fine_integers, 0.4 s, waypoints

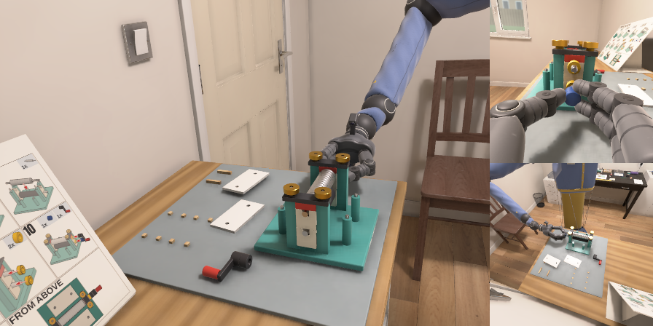R 638 -161 64, 39 92 -7, 92 -39 -1, 9, tips 0 -18 175, 15 11 178, -15 16 177. Camera 778 612 429, 7 -92 -38, -100 -4 -8
63815,-16136,6446,-15672,-10265,-14511,916,0,-1811,17537,1517,1106,17813,-1517,1605,17686

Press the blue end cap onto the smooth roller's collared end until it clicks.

63891,-15816,6404,-15679,-10253,-14500,0,0,772,16248,1517,-1066,16737,-1517,-473,16709
